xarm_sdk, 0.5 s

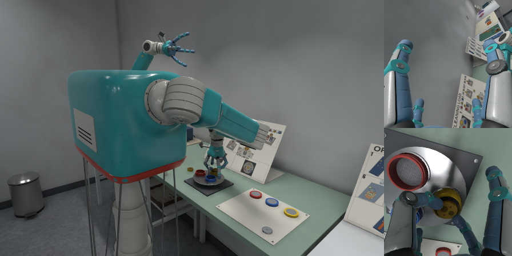R 433 -29 54, 0 1 -100, 83 -55 -1, 24, tips 0 -19 111, 76 0 122, 0 19 111, -76 0 121. L 433 189 614, 37 -93 -7, -93 -37 5, 126, tips 0 73 123, 73 0 123, 0 -73 123, -73 0 123. Base. Camera -322 -720 532, 64 73 -26, 75 -66 0
right.set_servo_cartesian([433.0, -29.3, 53.7, -179.3, -0.5, 56.3])
right.set_gripper_position(165)
right.move_thumb(0.0, -18.9, 111.2)
right.move_index(75.8, 0.0, 121.6)
right.move_middle(0.0, 18.9, 111.1)
right.move_ring(-75.8, 0.0, 121.2)
left.set_servo_cartesian([432.5, 189.1, 614.1, 143.8, -85.0, -32.1])
left.set_gripper_position(850)
left.move_thumb(0.0, 72.7, 123.1)
left.move_index(72.8, 0.0, 123.1)
left.move_middle(0.0, -72.8, 123.1)
left.move_ring(-72.8, 0.0, 123.1)
base.move(0.0, 0.0, 0.0)

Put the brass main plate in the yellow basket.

right.set_servo_cartesian([432.9, -29.1, 49.3, -179.4, -0.5, 56.3])
right.set_gripper_position(157)
right.move_thumb(0.0, -19.9, 111.2)
right.move_index(75.5, 0.0, 121.8)
right.move_middle(0.0, 19.9, 111.1)
right.move_ring(-75.5, 0.0, 121.4)
left.set_servo_cartesian([432.4, 189.1, 614.2, 144.2, -85.1, -32.5])
base.move(0.1, 0.0, 0.0)
